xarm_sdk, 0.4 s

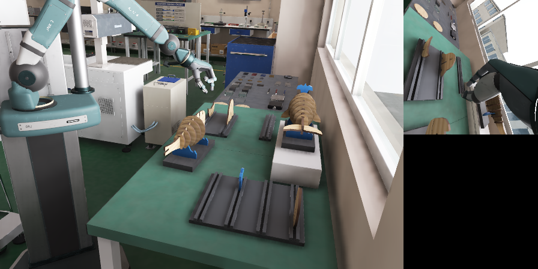R 146 624 205, 28 24 -93, -19 96 20, 7, tips 15 31 125, 16 62 125, 7 44 74. Base. Camera 1232 22 541, -81 43 -40, 46 89 3
arm.set_servo_cartesian([146.3, 624.0, 205.1, 168.1, 18.2, -172.7])
arm.set_gripper_position(63)
arm.move_thumb(15.0, 31.1, 124.7)
arm.move_index(15.5, 62.3, 125.4)
arm.move_middle(6.5, 44.1, 74.2)
base.move(0.0, 0.0, 0.0)

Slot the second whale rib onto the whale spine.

arm.set_servo_cartesian([132.8, 660.2, 205.6, 165.6, 4.4, -183.5])
arm.move_thumb(15.2, 30.9, 124.7)
arm.move_index(15.1, 61.7, 125.5)
arm.move_middle(6.5, 44.1, 74.3)
